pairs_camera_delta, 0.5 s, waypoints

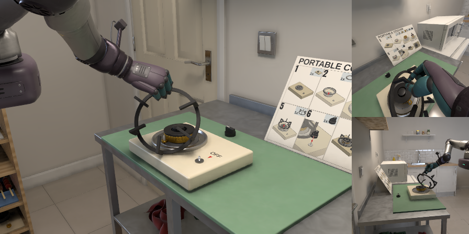R -30 -70 925, 32 46 83, 91 10 -40, 0, tips 15 38 123, 17 55 125, 6 45 63, -10 43 56, -22 42 51. Base. Camera 1337, -5 -94 -34

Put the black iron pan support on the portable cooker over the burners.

position x=+37 y=+16 z=+90 rotation rx=-7.1 ry=-0.8 rz=+3.0 thumb thumb_x=+7 thumb_y=+25 thumb_z=-12 index index_x=+5 index_y=-27 index_z=-14 middle middle_x=+0 middle_y=+0 middle_z=+0 ring ring_x=+0 ring_y=+0 ring_z=+0 little little_x=+1 little_y=-1 little_z=+1 | base forward=+0 left=+0 turn_left=+0.0
